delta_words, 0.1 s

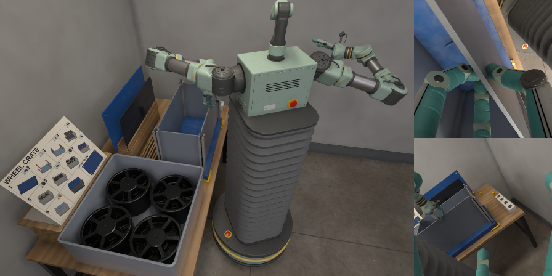R 582 655 1402, -86 13 50, 35 86 37, 142, tips 0 -82 146, 71 41 146, -71 41 146. L -7 904 1252, -1 100 0, 99 1 -16, 0, tips 0 11 145, 6 -4 144, -3 -4 145. Base. Camera 1892, -2 68 73, 100 3 0

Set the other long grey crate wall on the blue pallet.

R right 0t500499501i500500500m500500500 L down 23 tipaway 0 open 34t500472480i470518472m531520467 B500500500
